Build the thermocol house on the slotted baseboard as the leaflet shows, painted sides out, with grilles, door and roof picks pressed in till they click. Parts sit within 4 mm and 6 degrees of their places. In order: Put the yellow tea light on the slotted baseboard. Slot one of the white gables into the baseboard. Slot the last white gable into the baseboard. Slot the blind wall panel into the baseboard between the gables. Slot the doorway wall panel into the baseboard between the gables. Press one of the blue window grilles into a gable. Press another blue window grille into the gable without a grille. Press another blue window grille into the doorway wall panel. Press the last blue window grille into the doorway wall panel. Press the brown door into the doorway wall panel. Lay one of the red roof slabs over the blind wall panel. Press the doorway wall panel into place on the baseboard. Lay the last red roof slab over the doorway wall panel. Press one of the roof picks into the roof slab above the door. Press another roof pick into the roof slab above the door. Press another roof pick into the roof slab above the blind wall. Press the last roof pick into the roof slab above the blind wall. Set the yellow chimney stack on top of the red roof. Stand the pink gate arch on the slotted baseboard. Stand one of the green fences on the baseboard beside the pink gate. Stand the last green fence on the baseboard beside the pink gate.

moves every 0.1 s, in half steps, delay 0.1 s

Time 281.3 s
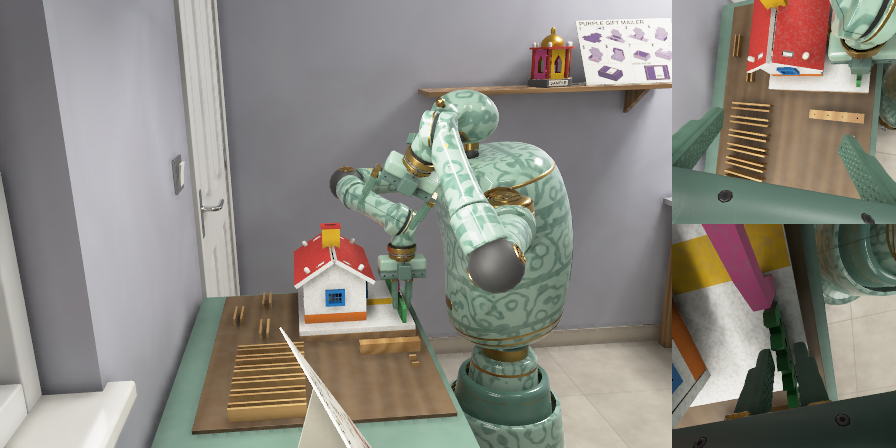C515 R536651601499600499600501507020e504585666 L524581563458583537588547496110e564585493

R499432513497514501500
R495426526495528502500e495470535
R489422543494546504500e492474551
R486426551494554504500e494470557
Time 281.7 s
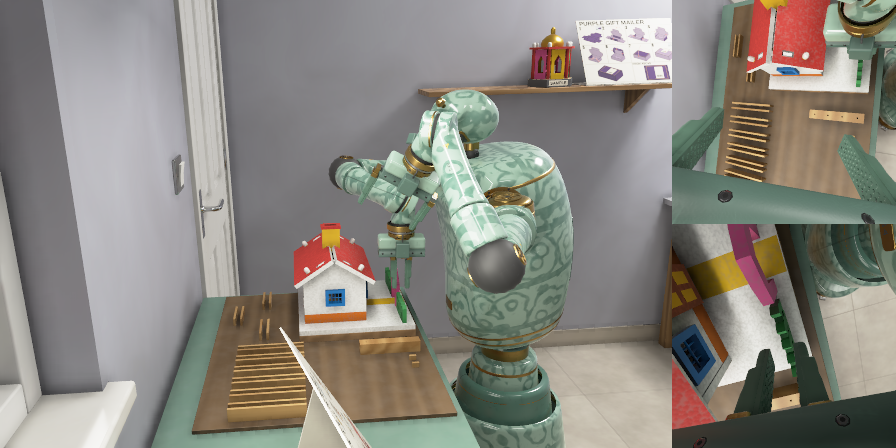C515 R535634605497600496600503491020e503577674 L524581563458583537588547496110e564585493

R487436549494554504500
R489446543494548504500
R493458536494540504500
R491460535493540501500
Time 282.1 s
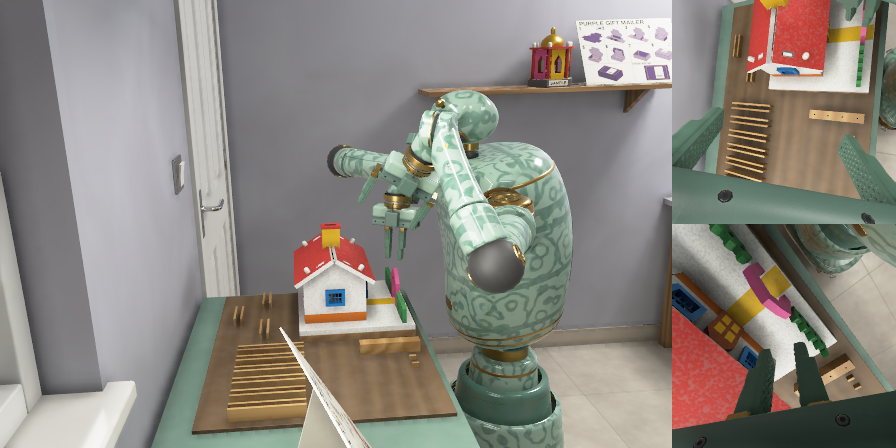C515 R532621615492599493589504454020e503571685 L524581563458583537588547496110e564585493

R490454542491546500500
R490456542491546500500
R493464536493538501500
R492466533493538501500
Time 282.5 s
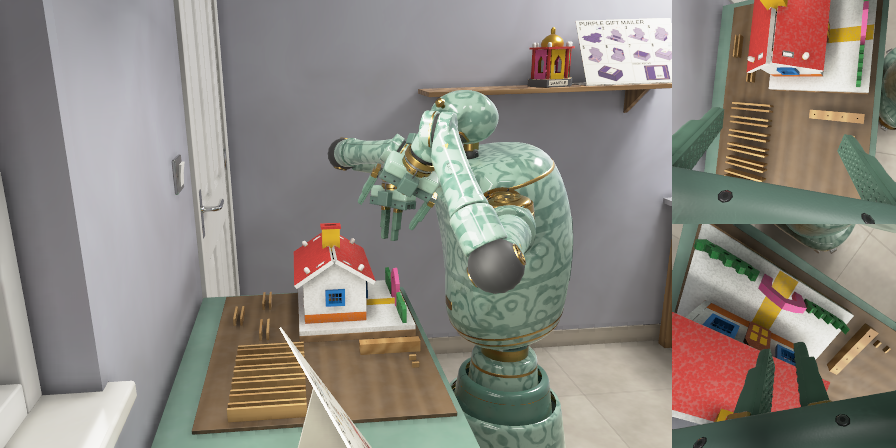C515 R530613623489599489571500430020e504569693 L524581563458583537588547496110e564585493

R489462539491544500500
R490464542489544500500
R492468538489538500500e508504541
R491470535491538500540
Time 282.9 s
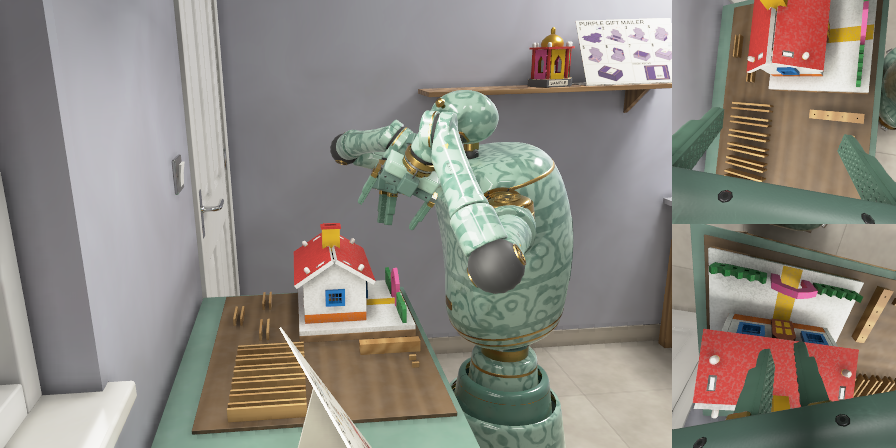C515 R527604632484598485542493410020e506568706 L524581563458583537588547496110e564585493

R490470537490542498540
R492470538488542497540
R491470540487540499540
R490472537487540499540
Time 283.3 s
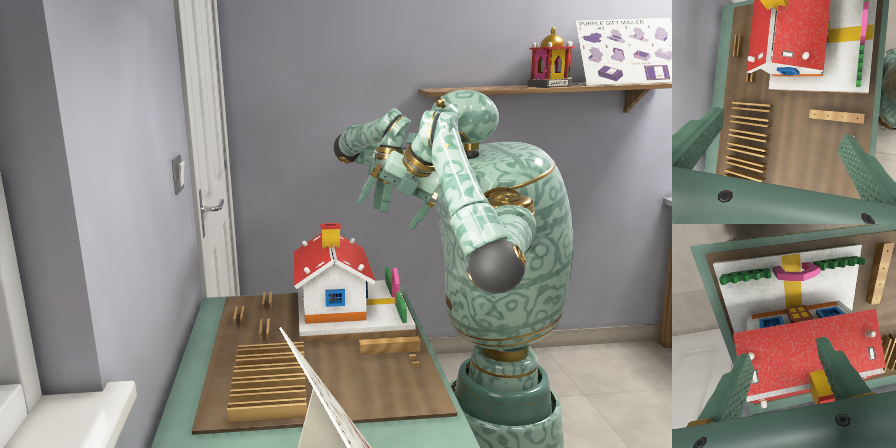C515 R525597641481596482512484402078e509568715 L524581563458583537588547496110e564585493

R491474535490538498517
R493474536488538497500
R491470540486542496500
R490470542485542495500
